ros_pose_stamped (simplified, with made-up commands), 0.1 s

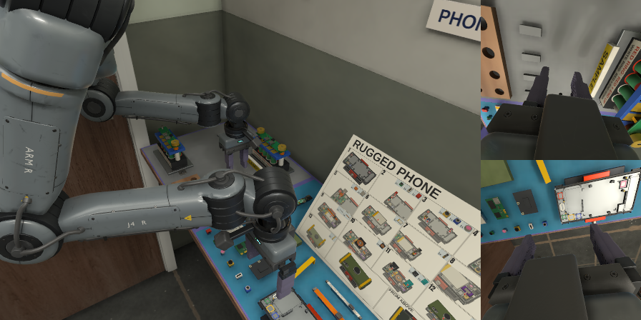R 240 -330 925, 0 0 -100, 0 -100 0, 94. L 406 79 852, 0 1 -100, 100 -2 0, 40. Base. Camera 0 -640 1497, 40 69 -60, 86 -51 -2
right_pose: {position: {x: 0.2396, y: -0.3296, z: 0.9255}, orientation: {x: -1.000, y: 0.000, z: 0.000, w: 0.000}}
right_gripper: {position: 0.0940}
left_pose: {position: {x: 0.4060, y: 0.0794, z: 0.8520}, orientation: {x: -0.716, y: -0.698, z: -0.002, w: 0.002}}
left_gripper: {position: 0.0396}
base: {forward: 0.0000, left: 0.0000, turn_left: 0.000}

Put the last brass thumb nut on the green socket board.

right_pose: {position: {x: 0.2400, y: -0.3301, z: 0.9254}, orientation: {x: -1.000, y: 0.000, z: 0.000, w: 0.000}}
left_pose: {position: {x: 0.4040, y: 0.0839, z: 0.8520}, orientation: {x: -0.709, y: -0.705, z: -0.002, w: 0.004}}
base: {forward: 0.0001, left: 0.0000, turn_left: 0.000}
